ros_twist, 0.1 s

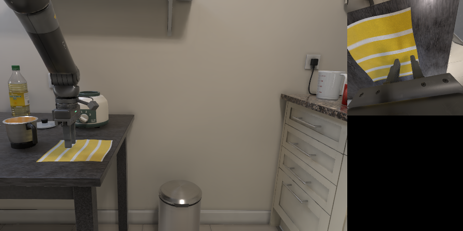R 468 516 813, 0 0 -100, -67 -74 0, 30. Camera 141 -250 1097, 72 66 -23, 68 -73 3

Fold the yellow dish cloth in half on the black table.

twist: {linear: {x: 0.000, y: 0.000, z: 0.000}, angular: {x: 0.00, y: 0.00, z: 0.00}}
gripper: {position: 0.030}
